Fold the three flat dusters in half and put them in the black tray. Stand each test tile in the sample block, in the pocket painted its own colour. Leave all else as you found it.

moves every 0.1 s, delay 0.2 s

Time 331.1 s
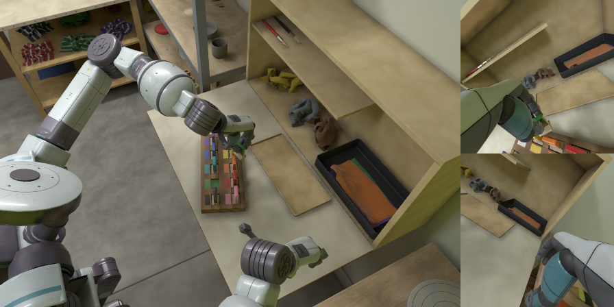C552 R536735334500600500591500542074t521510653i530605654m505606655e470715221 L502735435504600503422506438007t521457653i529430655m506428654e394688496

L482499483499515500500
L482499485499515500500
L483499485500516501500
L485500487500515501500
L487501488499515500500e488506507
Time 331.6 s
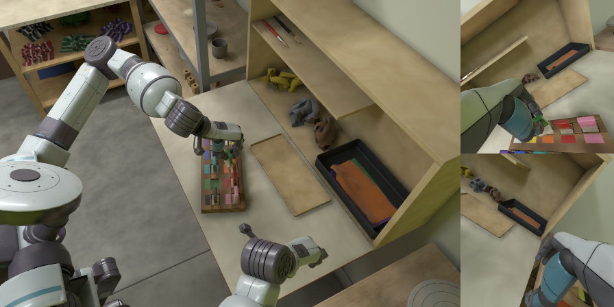C552 R536735334500600500591500542074t521510653i530605654m505606655e470716221 L492735426505600502408506460007t521457653i529430655m506428654e388694501

L488500490499515500500e486505508
L489500492499515501500
L491500492500515501500
L493504494499510500500
L494508494
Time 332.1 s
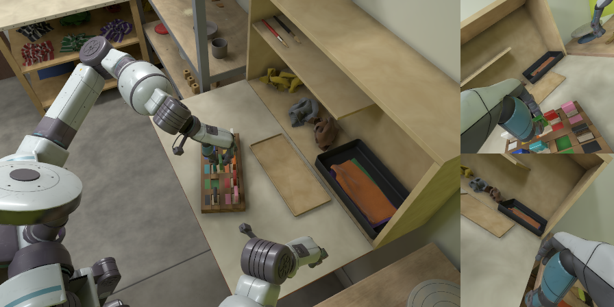C552 R536735334500600500591500542074t521510653i530605654m505606655e470715221 L486735421505600501401505486007t521457653i529430655m506428654e382696505

L494515495
L494519495
L495522496e500506501
L495523496
L496521497
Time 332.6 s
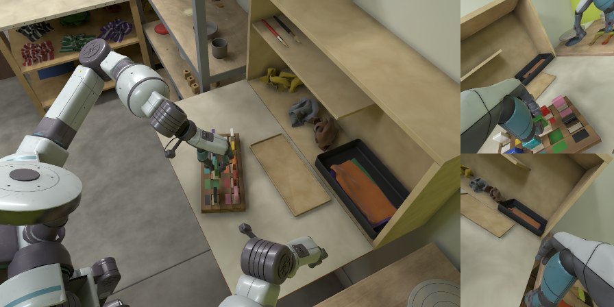C552 R536735334500600500591500542074t521510653i530605654m505606655e470715221 L482740418506600500400506494007t521457653i529430655m506428654e381700507

L497517497
L499510498
hold
L500500500
hold
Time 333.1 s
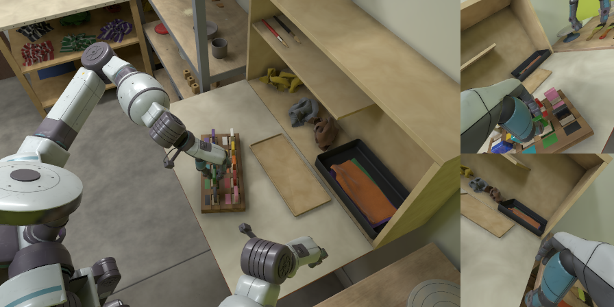C552 R536735334500600500591500542074t521510653i530605654m505606655e470716221 L481749416505600500400505494007t521457653i529430655m506428654e381704507

hold
L500500500500499500500
hold
L500501500500498500500
L500501500
L500502500
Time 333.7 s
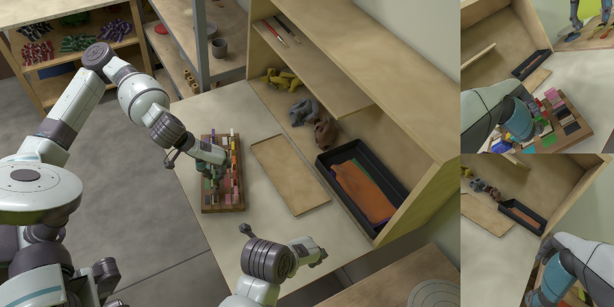C552 R536735334500600500591500542074t521510653i530605654m505606655e470716221 L481749416505600500400505493007t521457653i529430655m506428654e381704507

L500503500
L500503500
L500504500
L500504500
L500504500
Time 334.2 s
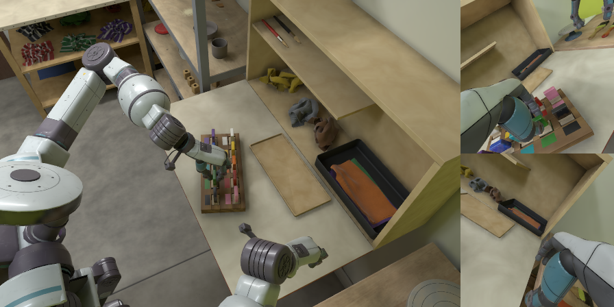C552 R536735334500600500591500542074t521510653i530605654m505606655e470716221 L481751416505600500400505492007t521457653i529430655m506428654e382705507

L500503500
L500503500
hold
hold
hold
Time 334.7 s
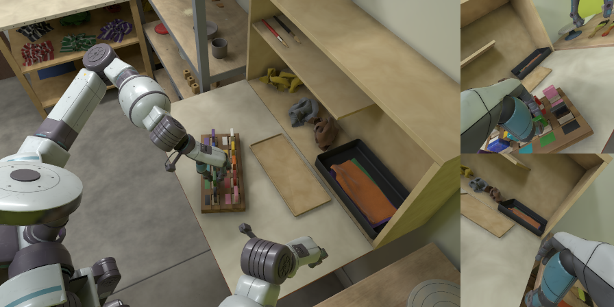C552 R536735334500600500591500542074t521510653i530605654m505606655e470716221 L481752416505600500400505492007t521457653i529430655m506428654e382706507

Lt501495499i500504499m500502499
Lt499500500i500501500m500501500
Lt500501500i500499500m500499500
hold
Lt500501500i500499500m500498500
Li500499500
Lt500505500i500494500m500495500
Li500493500
hold
Lt501501500
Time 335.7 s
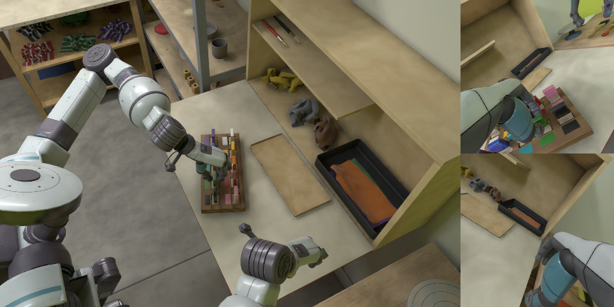C552 R536735334500600500591500542074t521510653i530605654m505606655e470716221 L481752416505600500400505492013t521460653i530427655m506425655e382706507

hold
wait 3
L500495500
L500489500e500491497
L500483500
L500479500t500501500i500499499m500498500
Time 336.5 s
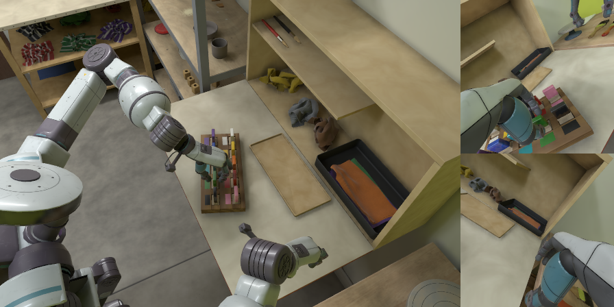C552 R536735334500600500591500542074t521510653i530605654m505606655e470716221 L481752416505600500400505492021t522463653i530421655m506422655e382705507

L498476503t500502500i500498499m500497500
L497472506t500501500i500499500m500499500
L495472511t500504500i500496500m500496500e488489501
L494473514t500502500i500498500m500498500e484488502
L492478519500499501500t500505500i500495500m500495500e482493504
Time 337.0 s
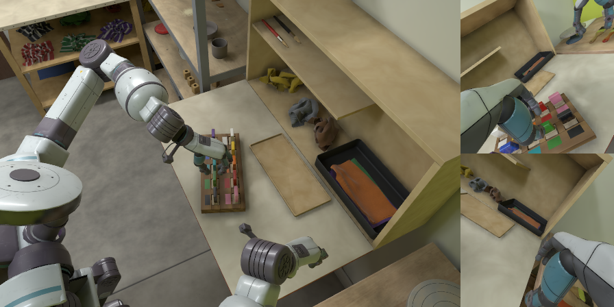C552 R536735334500600500591500542074t521510653i530605654m505606655e470715221 L480741417505600500400505492024t521465653i530420654m506419655e380701507

L490484523t500501500i500499500m500499500e478499507
L488489531500498501500t500504500i500496500m500496500
L486490538500498501500t500501500i500499500m500499500
L484490544500498501500t500504500i500496500m500496500
L483491548500498501500t500501500i500499500m500499500e460511511
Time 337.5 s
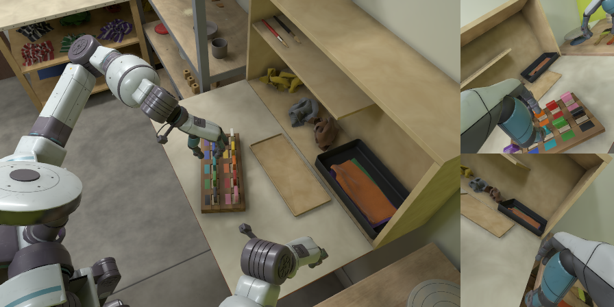C552 R536735334500600500591500542074t521510653i530605654m505606655e470715221 L476731427505600500401505491032t521468653i530416654m506415655e370698510

L482492552t500504500i500496500m500496500e458511509
L481493554500498502500t500501500i500499500m500499500e458511508
L480493556t500505500i500496500m500496500e459512506
L481493556500498501500t500501500i500499500m500499500e461513505
L481494555500498501500t500505500i500496500m500496500e465513503
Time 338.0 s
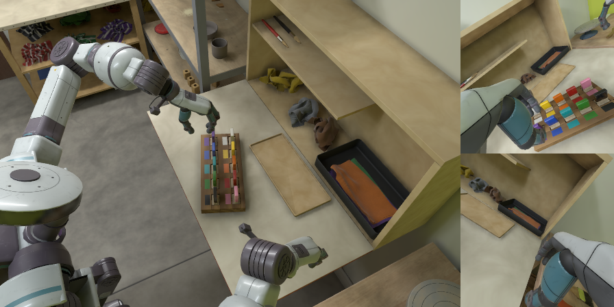C552 R536735334500600500591500542074t521510653i530605654m505606655e470716221 L467727452503600500401503488041t521472653i530411655m506411655e350704515

L482495552t500501500i500499500m500499500e469510501
L483496549501498502500t500504500i500496500m500496500
L485495545t501501500i500499500m500499500
L487495538500498501500t501504500i500496500m500496500
L490496531500498501500t500507500i500494500m500494500
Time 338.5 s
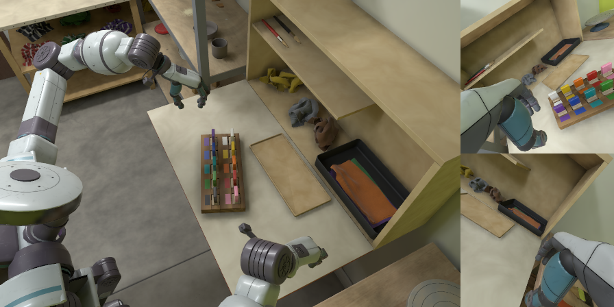C552 R536735334500600500591500542074t521510653i530605654m505606655e470716221 L458724478502600500401502485048t521476653i530408655m506408655e332710517

L494498519t500510500i500491500m500491500
Lt500510500i500490500m500490500
L500500500
hold
Li500499500m500499500
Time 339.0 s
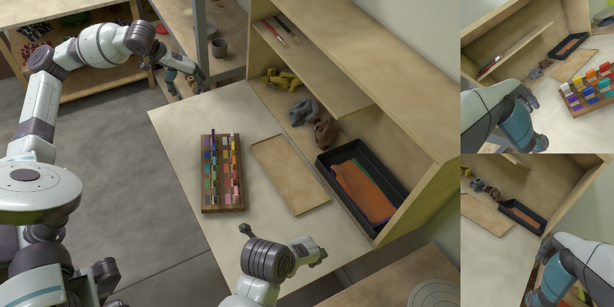C552 R536735334500600500591500542074t521510653i530605654m505606655e470716221 L454723491500600500402500483067t521486653i530398655m506398655e327713517

L505501497
L515502491500499500500
L525503484500498499500e522490500
L531504479500497499500
L534504477501497499500
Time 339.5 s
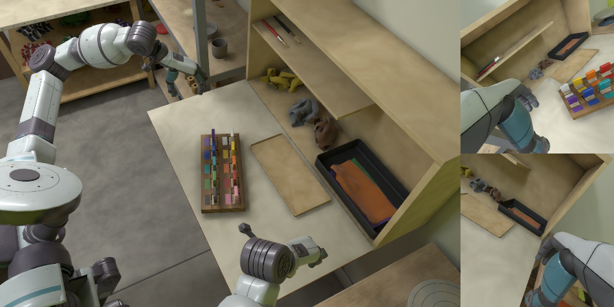C552 R536735334500600500591500542074t521510653i530605654m505606655e470716221 L456723490500600500402500482074t521489653i530394655m506394655e329712517

L536504475
L540504473501498499500
L542505472500497499500e544488494
L544506470500497498500e544487492
L546505470500498498500e545487490
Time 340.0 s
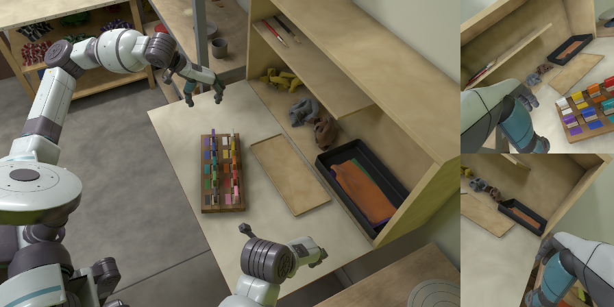C552 R536735334500600500591500542074t521510653i530605654m505606655e470715221 L473725478501600501402501478074t521489653i530394655m506394655e347707516

L547506469501498498500
L548506469501498499500
L548507468501497499500e550492483
L548507469500497498500e548492481
L548506470e547493479
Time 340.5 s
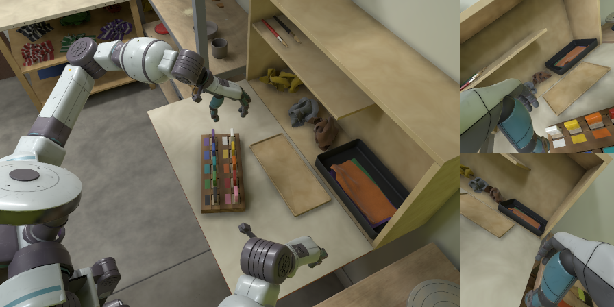C552 R536735334500600500591500542074t521510653i530605654m505606655e470715221 L496727463502600501404503474074t521489653i530394655m506394655e371701510

L546506471500498498500e547495477
L545506473501497498500e544495476
L544508474e542497475
L544508475501498498500
L543508476500498499500
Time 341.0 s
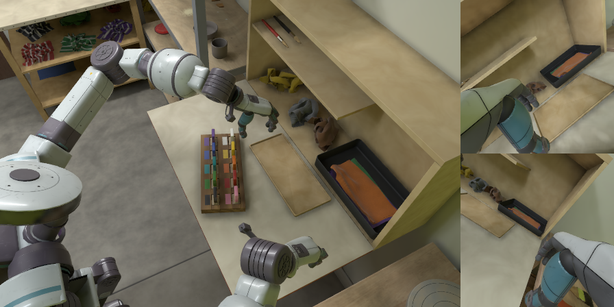C552 R536735334500600500591500542074t521510653i530605654m505606655e470715221 L520731448504600501405504469074t521489653i530394655m506394655e395698499

L544508476500497499500
L546508475500497498500e540500467
L547509473501497498500e539500464
L547510473e538501462
L546511475501498499500
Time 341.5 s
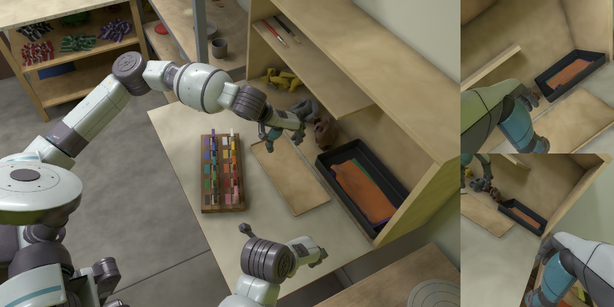C552 R536735334500600500591500542074t521510653i530605654m505606655e470715221 L542735436504600501406505465074t521489653i530394655m506394655e416698484

L545511477500497499500
L542511481500497498500
L538512484501498498500
L533512490501498498500
L527512495501497499500e517507474
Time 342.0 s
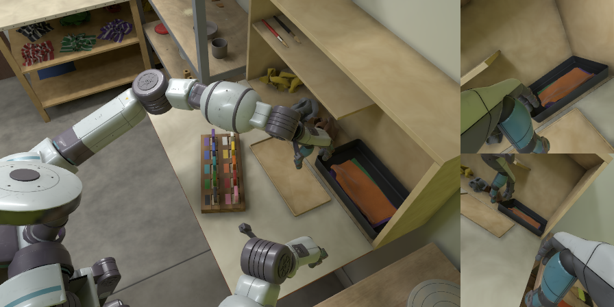C552 R536735334500600500591500542074t521510653i530605654m505606655e470715221 L565740423505600502408505461074t521489653i530394655m506394655e434701464

L522512502e513505479
L517514505500499500500
L514515507
L513516507499500500500
L511515507499500501500
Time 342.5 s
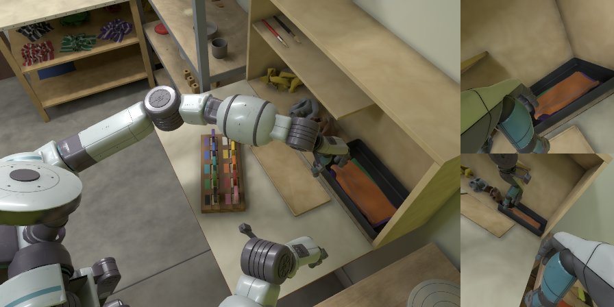C552 R536735334500600500591500542074t521510653i530605654m505606655e470715221 L578746421505600503409506458074t521489653i530394655m506394655e443705451

L509514505
L507510502500500501500
hold
hold
hold
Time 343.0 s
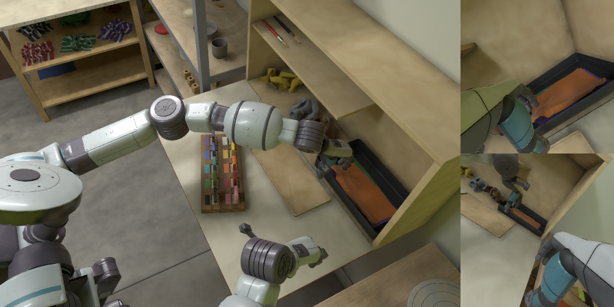C552 R536735334500600500591500542074t521510653i530605654m505606655e470715221 L583753424503600501409503458074t521489653i530394655m506394655e447710446

L500504501500500500500
L500509500499500501500
L500513500499500502500
L500512500499500503500
L499509499
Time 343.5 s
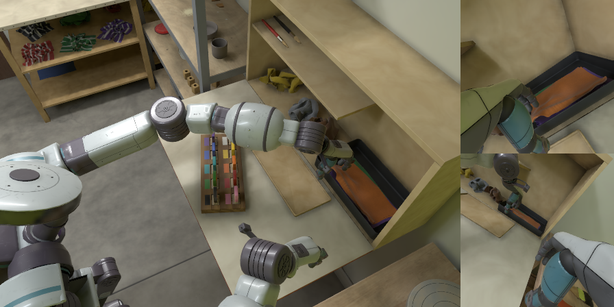C552 R536735334500600500591500542074t521510653i530605654m505606655e470715221 L583755424503600501409503458074t521489653i530394655m506394655e447711445

L497506498
L495504498
L494503498
L494503497
L494503498
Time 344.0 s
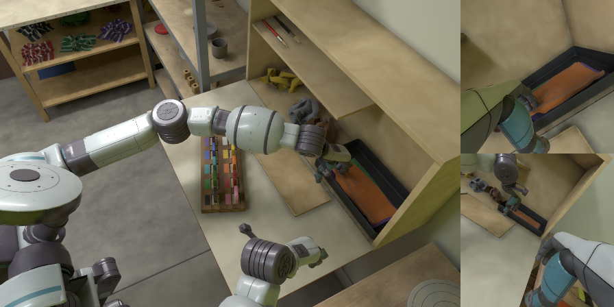C552 R536735334500600500591500542074t521510653i530605654m505606655e470715221 L582759423500600500409500458074t521489653i530394655m506394655e447713446

L495502498e496497506
L495502498e497496505
L496501497
L496501498
L497501498
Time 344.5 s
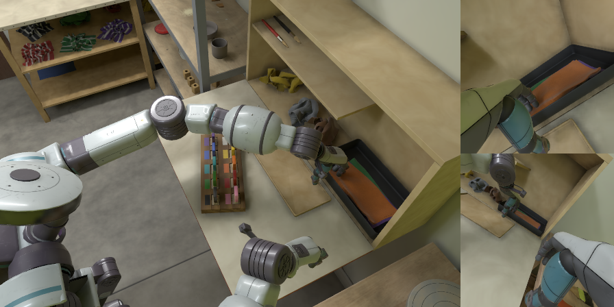C552 R536735334500600500591500542074t521510653i530605654m505606655e470716221 L579761422500600500409500458074t521489653i530394655m506394655e446712449

L497501499
hold
hold
hold
L500495500
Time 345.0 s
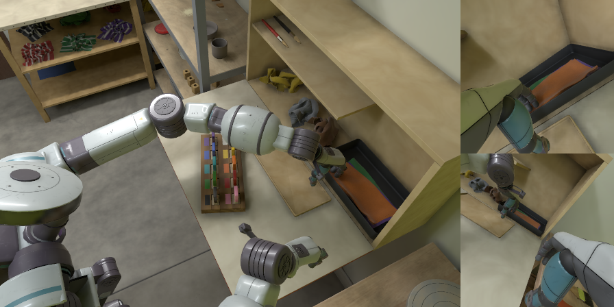C552 R536735334500600500591500542074t521510653i530605654m505606655e470716221 L578761421500600500409500458074t521489653i530394655m506394655e445712450

L500490500
L500485500
L500484500
L500483500
L500483500
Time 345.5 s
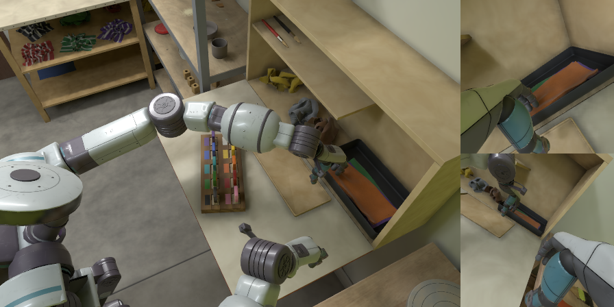C552 R536735334500600500591500542074t521510653i530605654m505606655e470716221 L578757421500600500409500458074t521489653i530394655m506394655e445711450

L496483501500501499500
L491483502
L482483505501501499500e487487520
L476484505500501499500e483486526
L470484507500502498500e478486533
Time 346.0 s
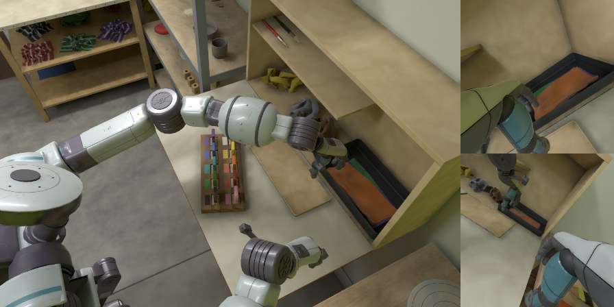C552 R536735334500600500591500542074t521510653i530605654m505606655e470716221 L575748422501600500409501459074t521489653i530394655m506394655e443707451

L468485507500502499500
L467485508500502499500
L468487507
L472488506500501499500
L478489505501502499500
